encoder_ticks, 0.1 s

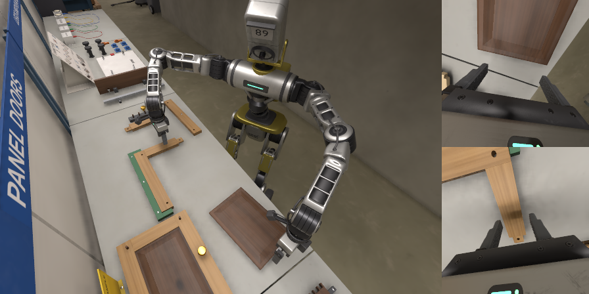R joints 105 73 -117 111 -90 77 -115, 391 -346 62, 1 0 -100, -46 -89 0, 57. L joints 99 33 -122 45 -65 76 -102, 590 356 76, 0 0 -100, -95 32 0, 110. Torso joints 412. Base. Camera 915 278 825, -59 -33 -73, -50 87 1
3247,2875,720,3313,1020,2922,737,57,3173,2424,654,2559,1312,2916,891,110,412,0,0,2048

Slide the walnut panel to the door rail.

3271,2972,735,3319,1017,2977,646,60,3128,2416,659,2543,1308,2881,885,110,411,0,0,2048
